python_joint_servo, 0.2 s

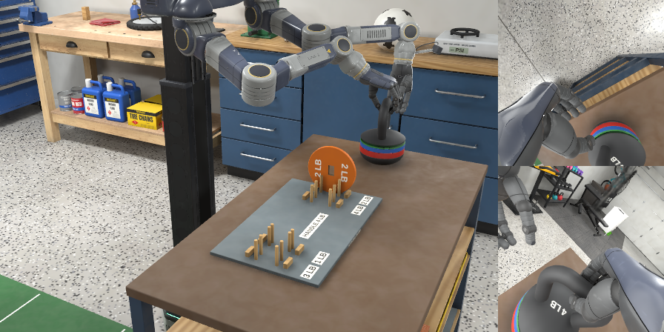R joints 17 74 -80 83 36 -64 52, 613 20 165, 21 6 -98, 93 30 22, 13, tips 16 30 123, 16 62 124, 3 55 123, -13 57 121, -28 69 109. L joints -23 82 82 56 -65 -99 64, 616 163 135, 8 -79 -61, 6 -61 79, 40, tips 15 -20 125, 21 -75 126, 4 -74 125, -12 -75 121, -28 -76 110. Torso joints 621. Base. Camera 1057 -1612 729, -45 79 -41, 87 49 -2
right.servo_j([0.303, 1.297, -1.392, 1.452, 0.623, -1.113, 0.899])
right.gripper.move(0.013)
right.move_thumb(0.016, 0.030, 0.123)
right.move_index(0.016, 0.062, 0.124)
right.move_middle(0.003, 0.055, 0.123)
right.move_ring(-0.013, 0.057, 0.121)
right.move_little(-0.028, 0.069, 0.109)
left.servo_j([-0.397, 1.433, 1.428, 0.979, -1.138, -1.725, 1.122])
left.gripper.move(0.040)
left.move_thumb(0.015, -0.020, 0.125)
left.move_index(0.021, -0.075, 0.126)
left.move_middle(0.004, -0.074, 0.125)
left.move_ring(-0.012, -0.075, 0.121)
left.move_little(-0.028, -0.076, 0.110)
torso.move(0.621)
base.move(0.000, 0.000, 0.000)

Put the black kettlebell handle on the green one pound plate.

right.servo_j([0.289, 1.302, -1.401, 1.470, 0.554, -1.101, 0.965])
right.gripper.move(0.068)
right.move_thumb(0.014, -0.005, 0.122)
right.move_index(0.018, 0.082, 0.125)
right.move_middle(0.002, 0.087, 0.124)
right.move_ring(-0.013, 0.083, 0.122)
right.move_little(-0.028, 0.088, 0.109)
left.servo_j([-0.397, 1.431, 1.429, 0.978, -1.136, -1.723, 1.122])
left.move_index(0.021, -0.075, 0.125)
left.move_ring(-0.012, -0.076, 0.121)
torso.move(0.623)
